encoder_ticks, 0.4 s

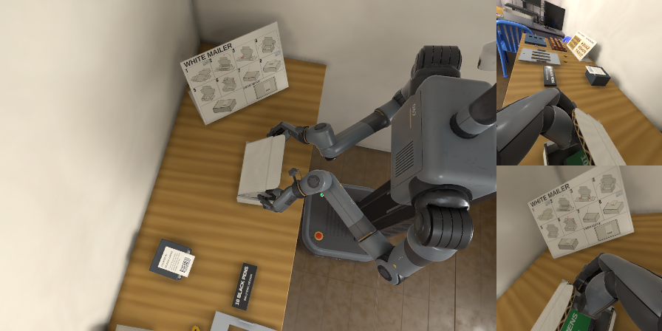R joints -15 16 -41 109 -40 -60 149, 484 -109 131, 68 46 -57, 32 -89 -33, 13, tips 18 31 123, 25 60 124, 6 60 125, -13 57 120. L joints -6 19 -49 105 -43 -76 159, 485 107 131, 73 -30 -62, -21 -95 22, 0, tips 17 -38 123, 24 -54 125, 6 -55 125, -13 -54 121. Torso joints 802. Base. Camera 486 406 1309, 6 -33 -94, -99 -15 -1
1883,2232,1582,3286,1589,1363,3742,13,18,31,123,25,60,124,6,60,125,-13,57,120,1983,2266,1485,3238,1559,1184,3855,0,17,-38,123,24,-54,125,6,-55,125,-13,-54,121,802,0,0,2048

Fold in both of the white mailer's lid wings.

1875,2233,1581,3296,1582,1356,3740,57,17,9,123,27,83,124,6,84,125,-16,83,121,1985,2263,1485,3236,1565,1183,3849,0,22,-51,118,23,-46,122,6,-52,124,-13,-52,120,802,0,0,2048
